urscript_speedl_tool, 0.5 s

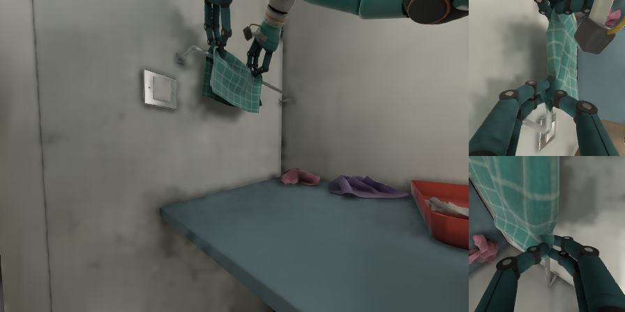R 73 -272 571, -23 52 82, -42 -82 39, 0, tips 0 -5 144, 12 12 148, -12 7 147. L -45 -288 456, -7 70 72, 56 62 -55, 0, tips 0 6 144, 12 -4 145, -12 -4 147. Base. Head -3 3. Camera 159, 0 5 100, 100 0 0

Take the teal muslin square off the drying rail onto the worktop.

speedl(in_tool([-0.005, 0.001, -0.010, 0.00, 0.00, 0.00]), a=5) # right
rq_move(255) # right
set_thumb([0.000, 0.008, -0.004]) # right
set_index([0.000, -0.007, -0.003]) # right
set_middle([0.000, -0.007, -0.003]) # right
speedl(in_tool([0.001, 0.004, -0.003, 0.00, 0.00, 0.00]), a=5) # left
rq_move(255) # left
set_thumb([0.000, 0.000, 0.000]) # left
set_index([0.000, -0.002, 0.000]) # left
set_middle([0.000, 0.000, 0.000]) # left
set_base([0.000, 0.000, 0.000])
set_head([0.00, 0.00])
